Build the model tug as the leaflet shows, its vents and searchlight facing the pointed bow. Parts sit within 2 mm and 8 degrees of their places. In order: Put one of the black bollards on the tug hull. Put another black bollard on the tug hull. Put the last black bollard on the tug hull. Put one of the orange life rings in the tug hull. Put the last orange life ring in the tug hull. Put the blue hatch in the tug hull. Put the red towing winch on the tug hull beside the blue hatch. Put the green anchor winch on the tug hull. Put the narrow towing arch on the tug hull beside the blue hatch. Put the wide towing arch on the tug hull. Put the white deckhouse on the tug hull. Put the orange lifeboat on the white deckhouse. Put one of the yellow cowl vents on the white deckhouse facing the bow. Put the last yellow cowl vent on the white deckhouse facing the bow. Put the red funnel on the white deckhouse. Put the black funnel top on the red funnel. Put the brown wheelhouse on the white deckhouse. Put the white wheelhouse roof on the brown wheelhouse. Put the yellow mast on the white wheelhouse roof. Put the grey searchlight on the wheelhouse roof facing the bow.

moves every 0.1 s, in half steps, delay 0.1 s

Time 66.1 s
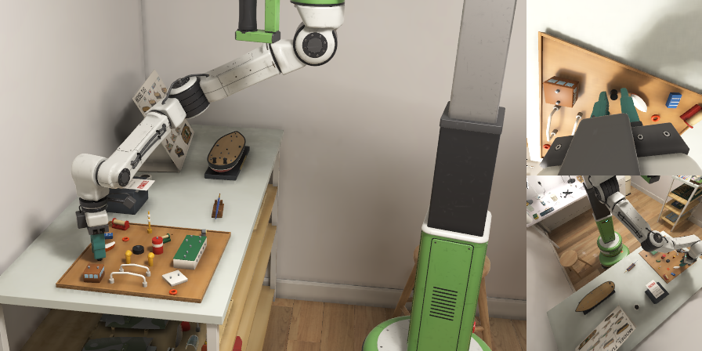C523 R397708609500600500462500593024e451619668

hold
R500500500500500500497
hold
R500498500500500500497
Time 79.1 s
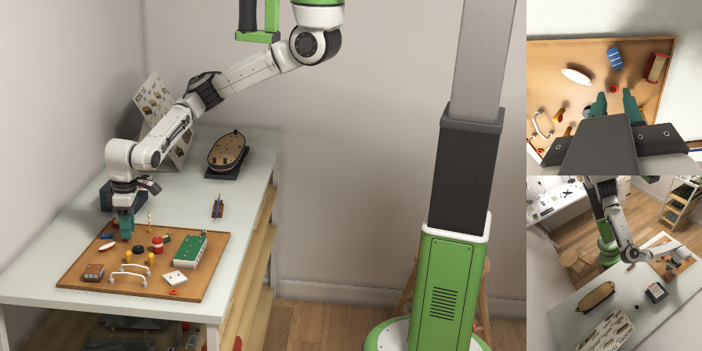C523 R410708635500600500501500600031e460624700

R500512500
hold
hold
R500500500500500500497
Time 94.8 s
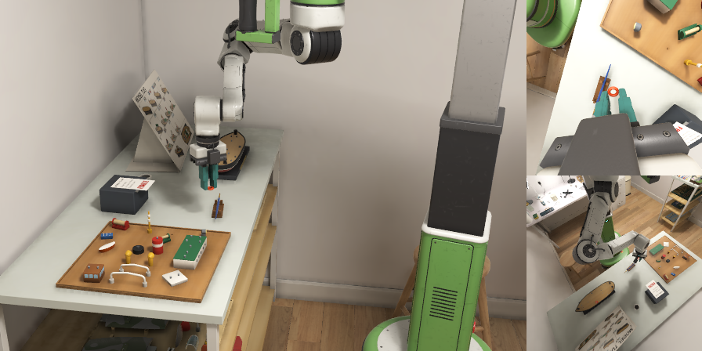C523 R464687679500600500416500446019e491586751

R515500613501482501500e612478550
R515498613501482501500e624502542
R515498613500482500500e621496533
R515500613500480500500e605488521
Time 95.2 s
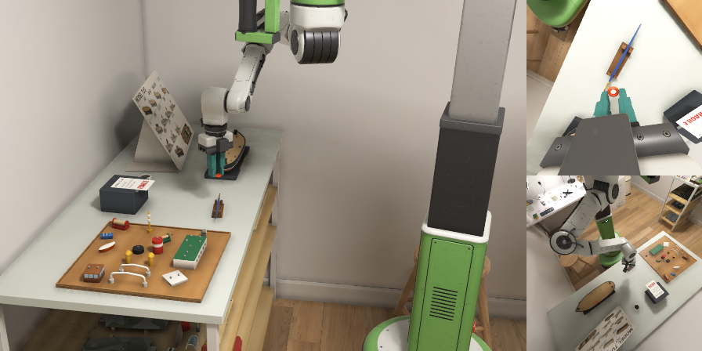C523 R467686703500600500424500435019e516583761

R515500613500480500500e587478513
R517500614501480499500e577484508
R517500614501482499500e566482505
R515498613500482500500e564490502
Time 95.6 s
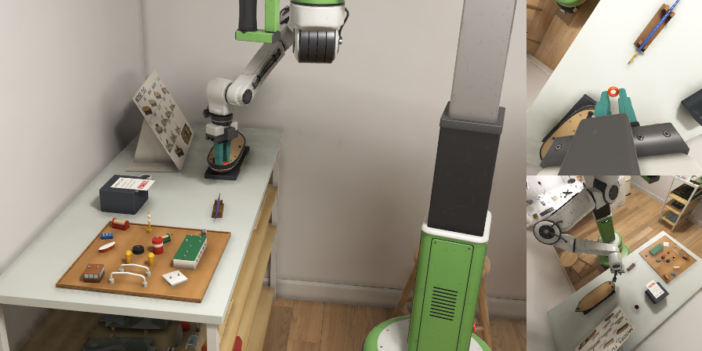C523 R470687727500600500434500425019e533579763

R517498614501480501500e552484498
R517500611501480501500e547492498
R515498613500482500500e538498498
R515500613500482500500
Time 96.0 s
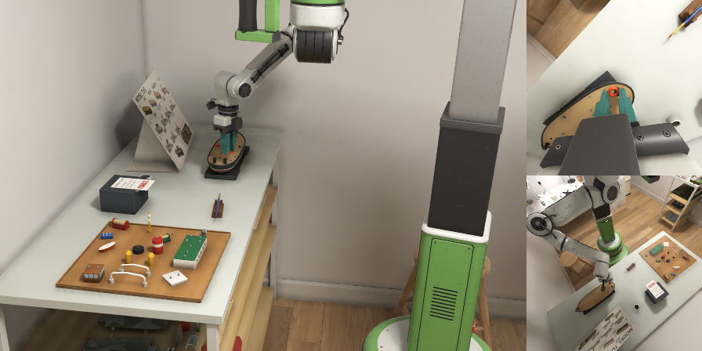C523 R474687755500600500446500416019e544577762

R515500613500480500500
R516498610501480499500
R516500604503482500500
R511506584501486501500
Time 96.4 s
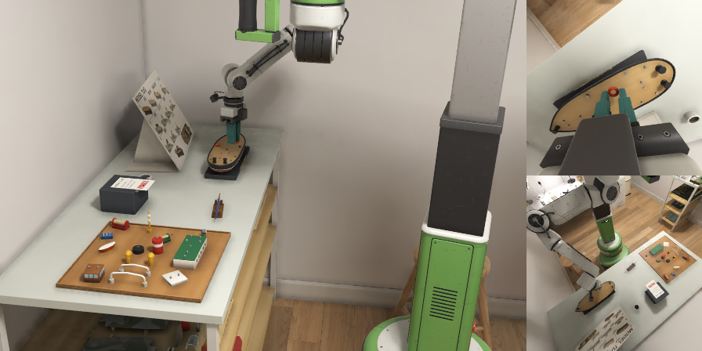C523 R477687776500600500456500410019e544576762

R510514561500492500500
R505524533
R502528511
R500518500
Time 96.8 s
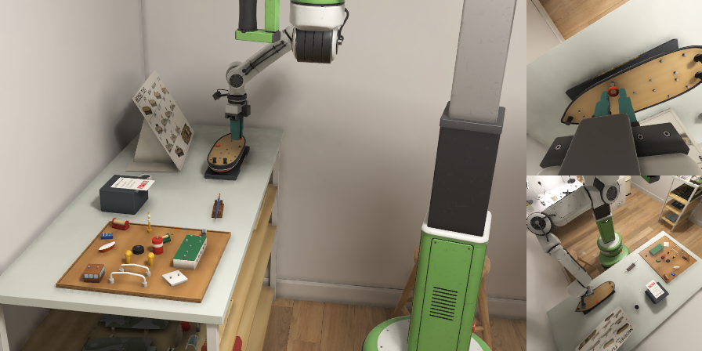C523 R479691787500600499461500408019e543581762

R500506500
hold
R500500500500498500500
hold
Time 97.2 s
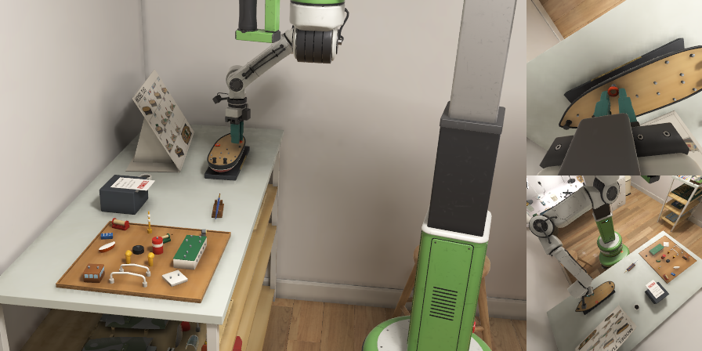C523 R479692787500600500462500408019e543582762

hold
R500510497e493502501
R502518496
R501518499
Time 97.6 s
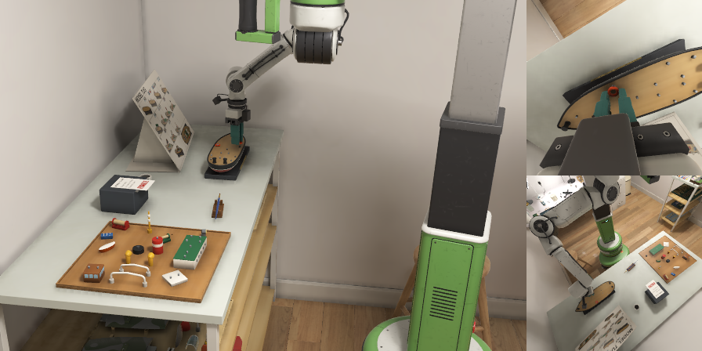C523 R479694786500600500462500408019e542583762

R500512500
hold
hold
hold
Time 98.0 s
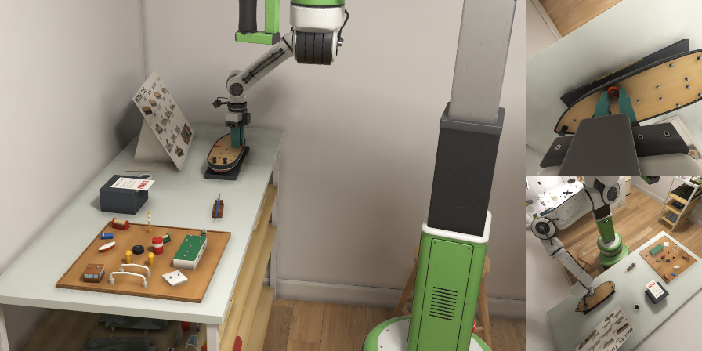C523 R479696787500600500462500408019e542584762

R500502500500500500508
R500504500
hold
hold
hold
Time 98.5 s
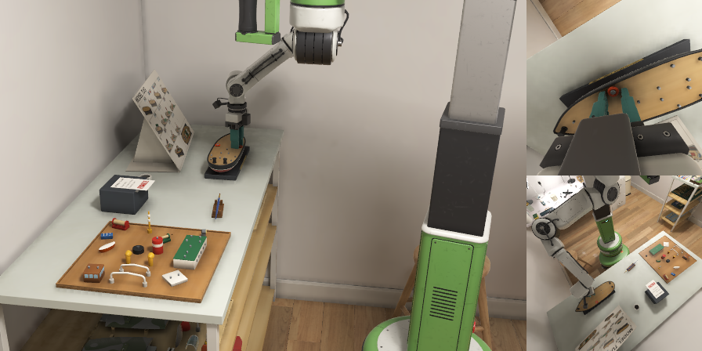C523 R479697787500600500462500408027e542584762

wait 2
R500482497
R496466490
R485462471500498500500
R469472447500496500503
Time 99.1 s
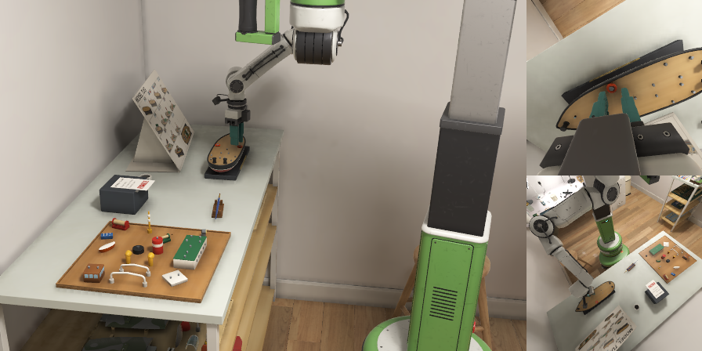C523 R478691784500600500462500407027e543580762

R456484424500492500500e476482503
R448494409500490500500e462490502
R446498404500488500500
R446500401500488500500
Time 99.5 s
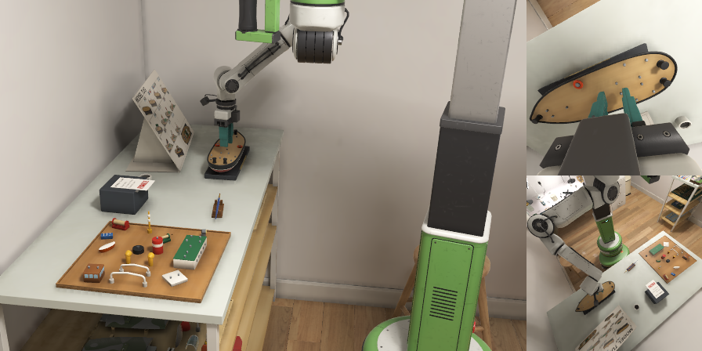C523 R467689766500600500469500405030e536578763

R443500401500488500500
R443500401500490500500
R444500402499490501500
R447500402499488501500e430514491
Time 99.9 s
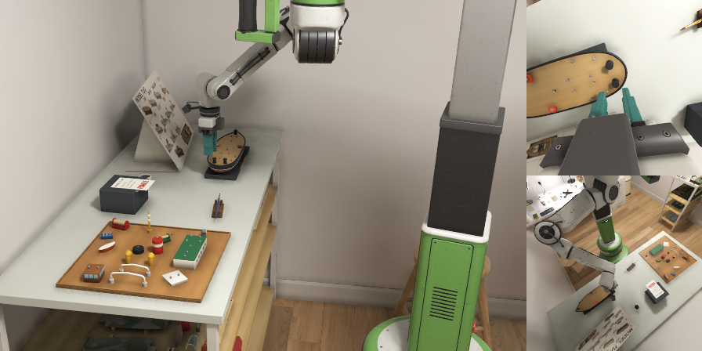C523 R455689745500600500477500403030e524582762

R446500401500488500500e427512488
R444498402500488500500
R444498402500488500500
R444500402500488500500
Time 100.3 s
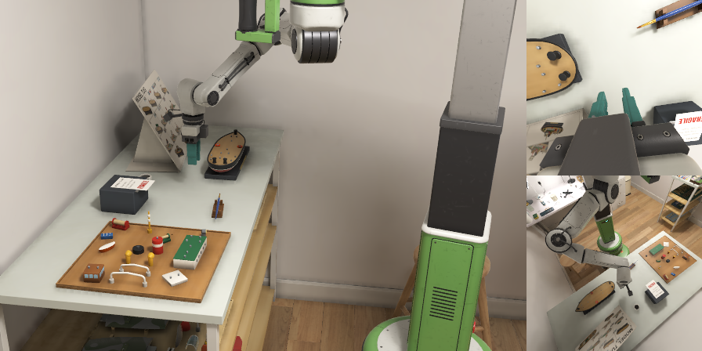C523 R443689723500600500486500401030e508586758

R444500402500490500500
R444500402500490500500
R444498402500488500500
R446500401499488501500e415512450
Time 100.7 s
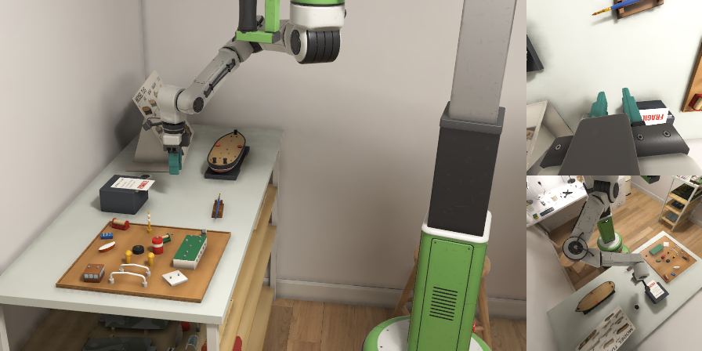C523 R431689702500600500494500400030e490591750

R444500402499488501500e419514446
R444498402500488500500e422518441
R444498402500488500500e425518435
R446500401500488500500e424510428
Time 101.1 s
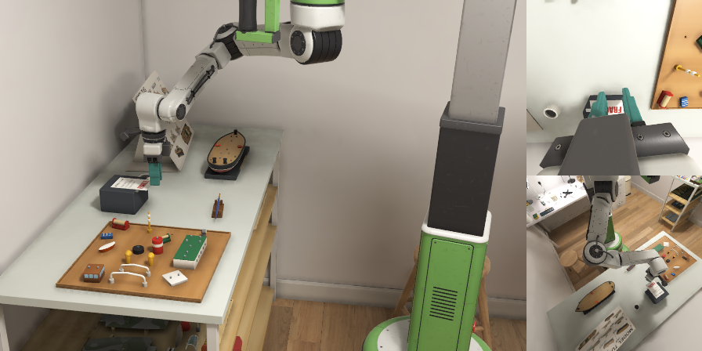C523 R419689681500600500503500400030e473594737

R446500404500490500500
R446500401500490500500
R444498402499488501500
R444502402499488501500
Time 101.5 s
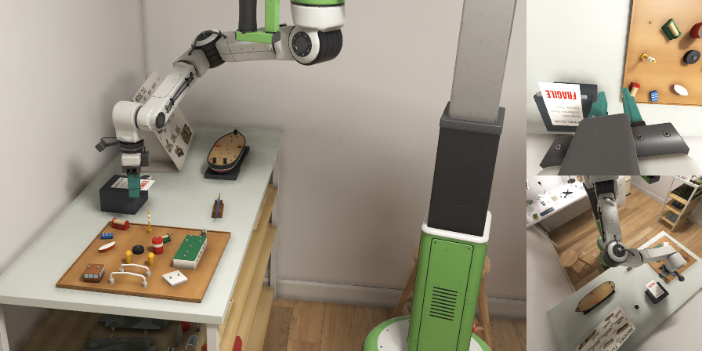C523 R407689660500600500511500401030e459597720

R447512405500488500500e450512405
R450522408500490500500e456516400
R460536429
R473550452
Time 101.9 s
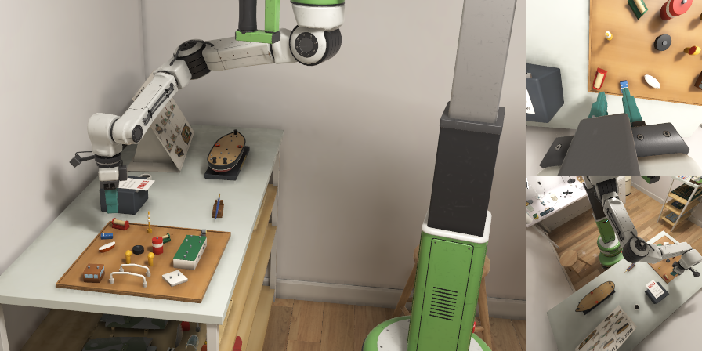C523 R397694641501600500518500402030e450602700

R486548478
R495538491500500503500
R500520500
hold
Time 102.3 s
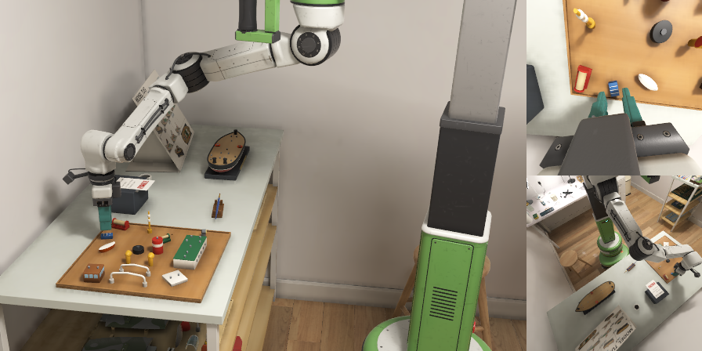C523 R395703638500600500518500402030e449607694

hold
R500512503
R500526503
R500532500
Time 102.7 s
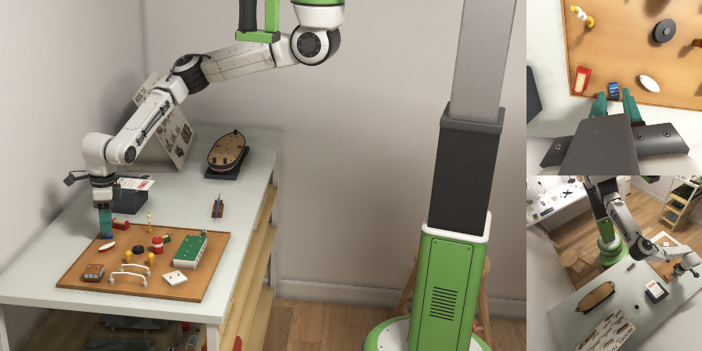C523 R395705638500600500518500402030e450609693

R500526500500500500497
R501518501
R501512501
hold
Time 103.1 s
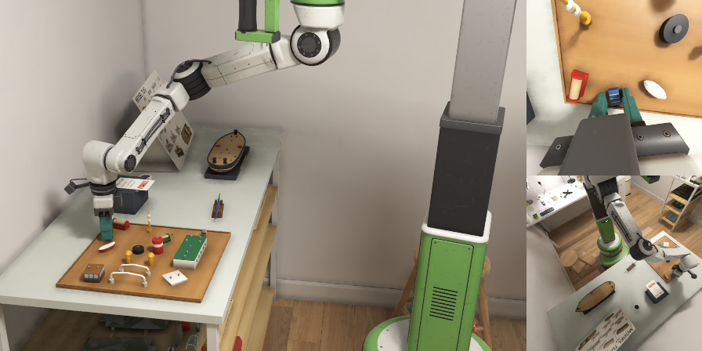C523 R395710639500600500518500402027e451612691

R500500500500500500497
hold
R500498500500500500497
hold
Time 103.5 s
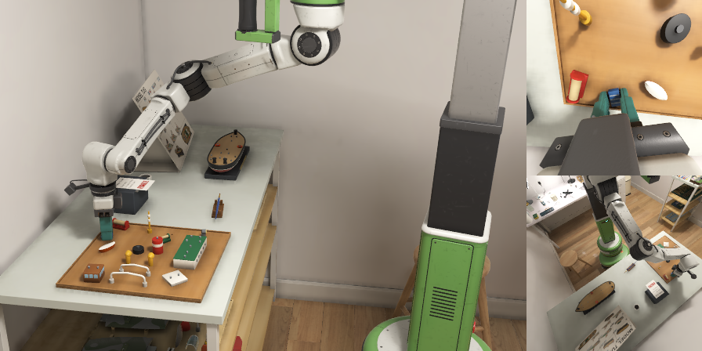C523 R395710639500600500518500402021e451612691

R501500499500500500497
hold
R500500500500500500497
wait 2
R501480499e495482507
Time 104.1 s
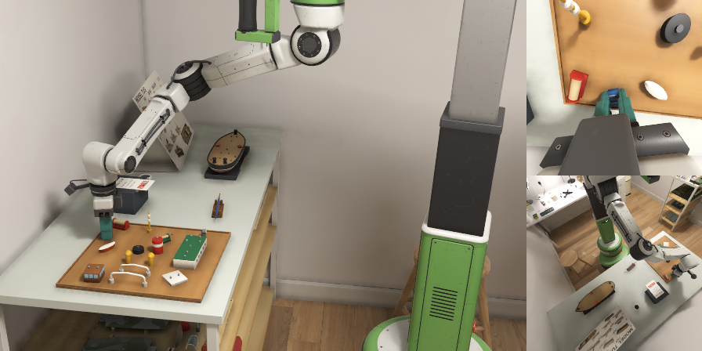C523 R395710638500600500518500402018e451612691

R501456501e492466518
R505430512500500500497
R514416525
R529418544500502500500
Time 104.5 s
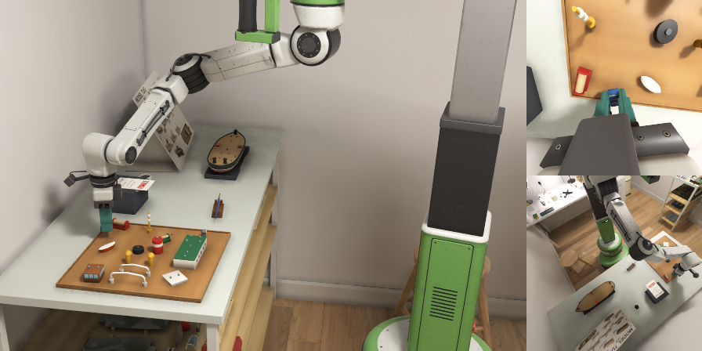C523 R396699640500600500518500402018e450603699

R542432564500504500500e524452586
R550456582500506500500e536458594
R556478592499506499500
R560494597500508497500
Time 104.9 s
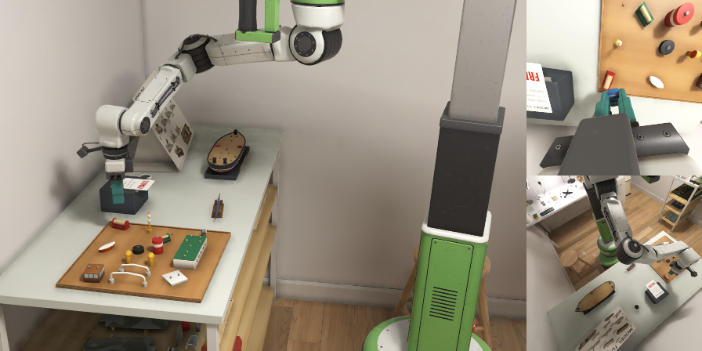C523 R405687655499600500515500401017e457595719

R559496598501508499500
R560500597500508500500e564482580
R560500597500508500500e567480574
R560500597501508499500
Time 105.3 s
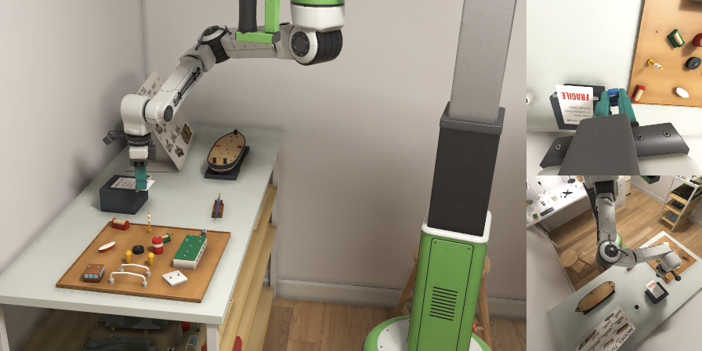C523 R418686676499600500509500400017e472592737

R560500597500506497500
R560500597499506499500
R560498597500508500500
R560500597500508500500
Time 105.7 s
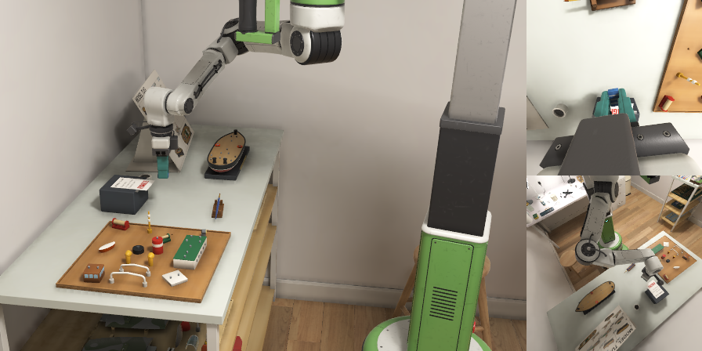C523 R430686696500600500503500400017e490589750

R557500596500508500500e584472543
R559500598501508499500
R560500597501508499500
R559500595500508500500
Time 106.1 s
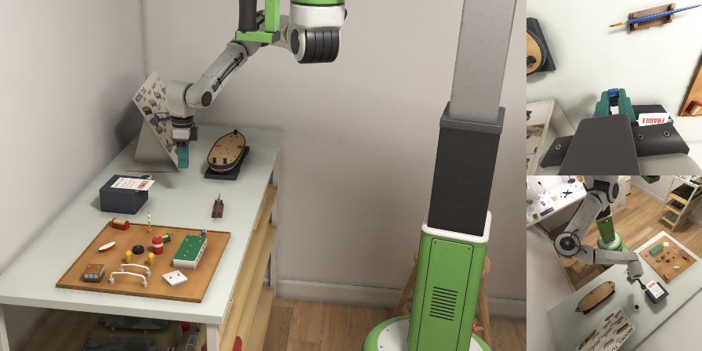C523 R443686717500600500497500400017e508584758

R560498597500508500500
R560498597500508500500
R559500595500506500500
R557500594501506499500
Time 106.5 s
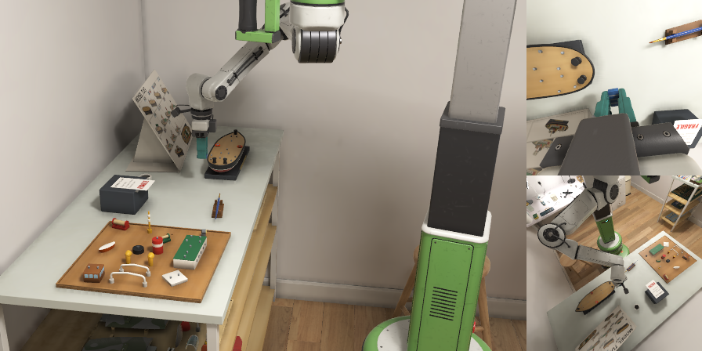C523 R456686738500600500492500400017e525579762

R555500588501506499500
R543506572500506500500e538486501
R531514553
R517524528
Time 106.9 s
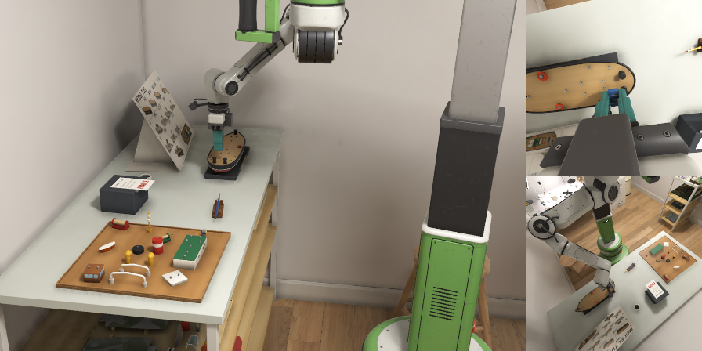C523 R466687755500600500488500401017e535576763

R507526510
R500518500
hold
hold
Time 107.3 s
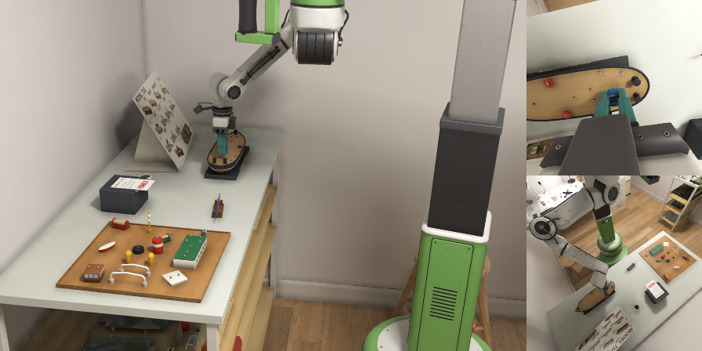C523 R468692757500600500487500401017e535579763

hold
hold
R501512499500502500500
R501522499
R499520499
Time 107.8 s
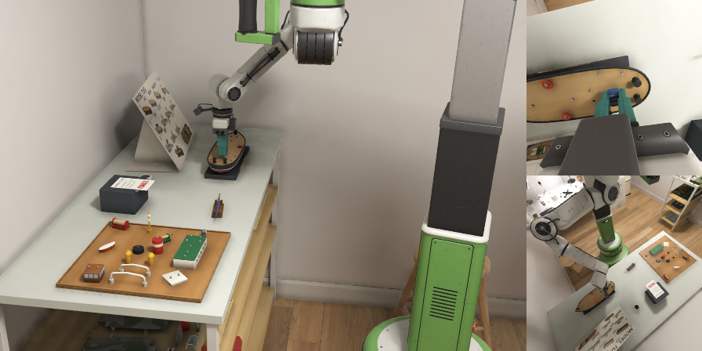C523 R468694757500600500487500401017e535581763

R499512499
R500506500
hold
hold
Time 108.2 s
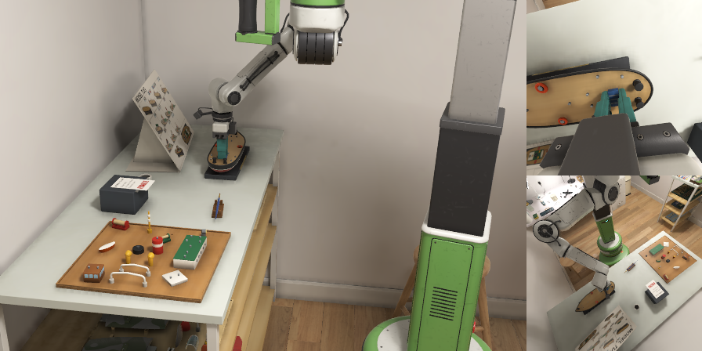C523 R468696757500600500487500401017e534583763

hold
R500502500500500500507
R500504500
hold
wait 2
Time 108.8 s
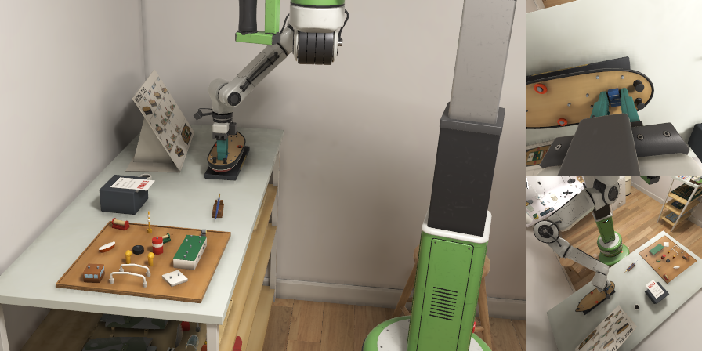C523 R468696757500600500487500401024e534583762

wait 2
R500482500
R499464496
R491462484500506500500
R480472469500514500530
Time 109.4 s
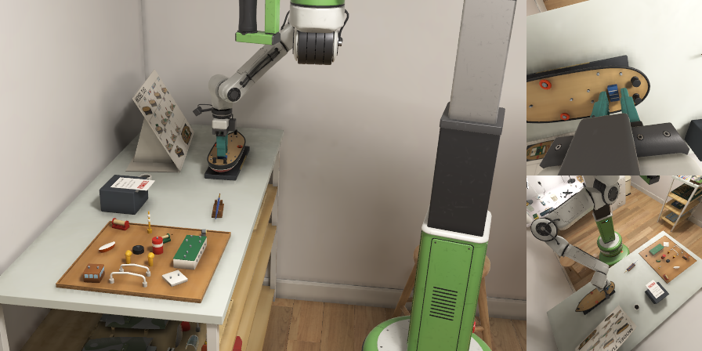C523 R467691756500600500485500401024e535580763

R467486449500524500500
R458494433500534500500
R451500425500538500500
R451500425500538500500
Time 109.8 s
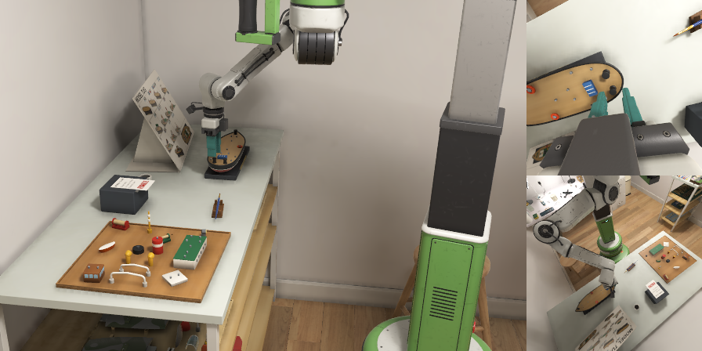C523 R458689743500600500463500407039e528584762

R453500427500540500500
R453498427500540500500
R453500427500540500500e448532487
R451500425500540500500e446532484
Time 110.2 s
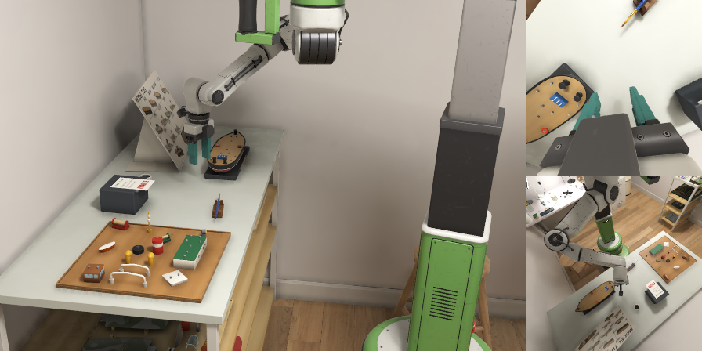C523 R448689727500600500438500422054e517591760

R451500425500540500500e442536480
R451500425500540500500e442538477
R453498427500540500500e442534474
R453500427500538500500e442534471
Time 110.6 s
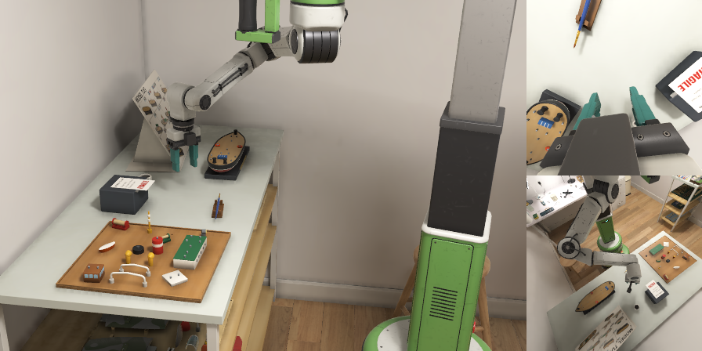C523 R438689711501600500418500443054e504599755

R453500427500538500500e441534467
R454500425500540500500e441532464
R453498427501540501500
R451500425501540501500
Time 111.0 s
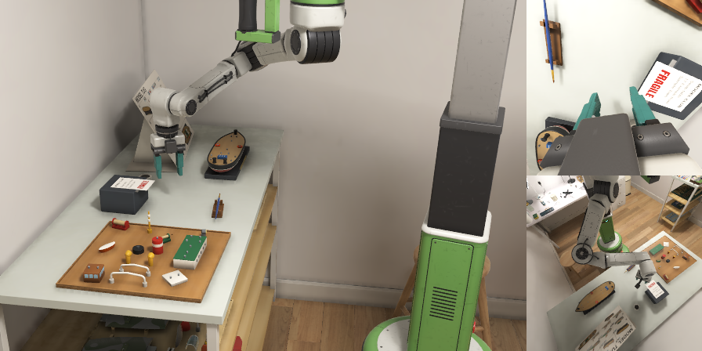C523 R428689695500600500405500470054e491606747

R451500425499540501500
R453500427499540501500
R453498427500538500500
R454500425500538500500e443518443
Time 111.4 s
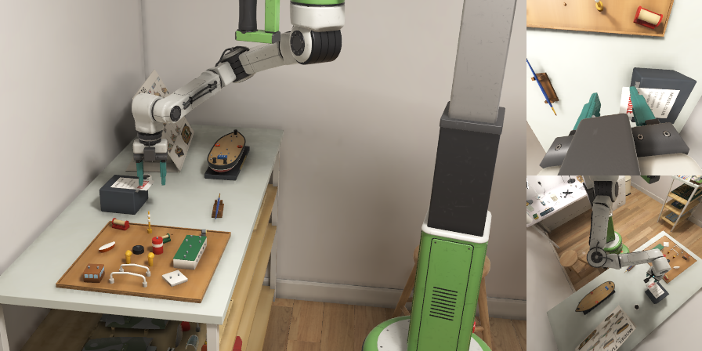C523 R417689679500600500400500499054e479613736

R453502427500540500500e444512440
R453504427500540500500
R453510427501538501500
R456520430500534503500
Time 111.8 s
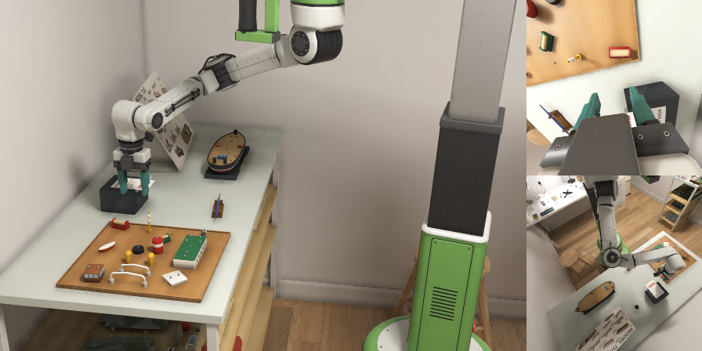C523 R407690664501600500404500528054e468616722

R463538441499522501500
R473550455
R483548475
R495538491
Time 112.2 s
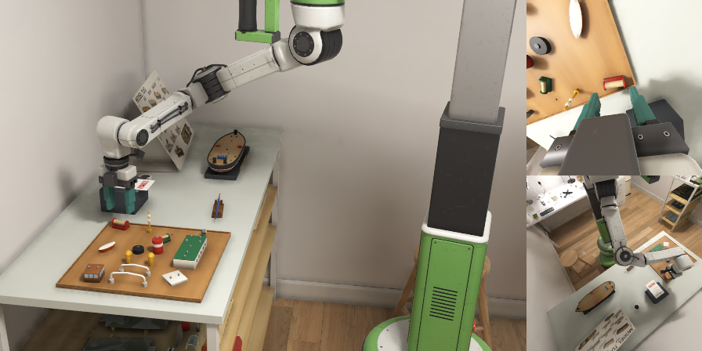C523 R401700654501600500407501537054e463622710

R500522500
hold
hold
hold
R500508500
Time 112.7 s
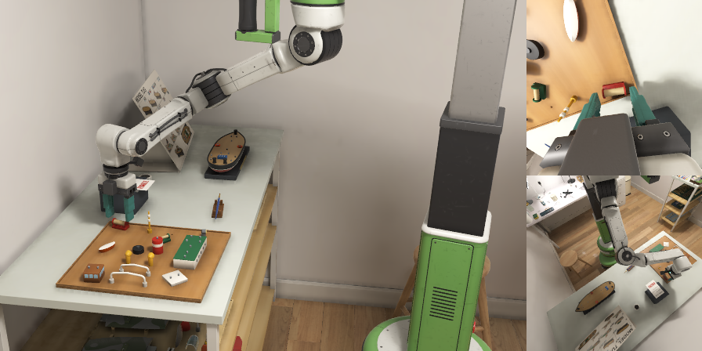C523 R401703654500600500407500537054e463623709

R501518501e499502496
R501524501
R499522501500500500497
R500516500
